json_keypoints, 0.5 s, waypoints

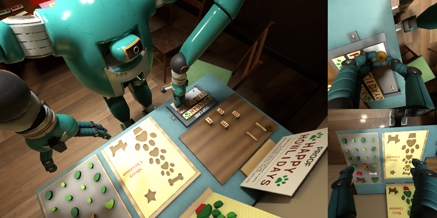R 372 -289 266, 0 0 -100, 0 100 0, 126, tips 0 -75 146, 12 74 147, -12 74 147. L 304 127 34, -1 0 -100, -94 35 1, 13, tips 0 15 145, 12 -20 147, -12 -10 145. Base. Camera 617 -188 664, -43 32 -85, 63 78 -3
{"right": {"points": [371.5, -288.6, 385.9, 371.6, -361.6, 265.9, 371.8, -215.5, 265.9], "thumb": [0.0, -74.9, 145.6], "index": [11.5, 73.6, 146.7], "middle": [-11.5, 73.6, 146.7]}, "left": {"points": [304.5, 127.3, 154.2, 288.1, 133.2, 34.3, 319.2, 121.5, 34.1], "thumb": [0.0, 15.5, 144.9], "index": [11.5, -19.5, 146.7], "middle": [-11.5, -10.1, 144.7]}, "base": [0.0, 0.0, 0.000]}

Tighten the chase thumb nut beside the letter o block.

{"right": {"points": [371.4, -289.4, 385.1, 371.3, -362.3, 265.0, 371.6, -216.2, 265.2]}, "left": {"points": [304.0, 124.4, 154.7, 296.1, 130.8, 34.7, 310.9, 116.6, 34.8], "thumb": [0.0, -5.8, 134.8], "index": [11.5, 4.0, 136.9], "middle": [-11.5, -4.9, 142.6]}, "base": [-0.1, -0.1, 0.000]}
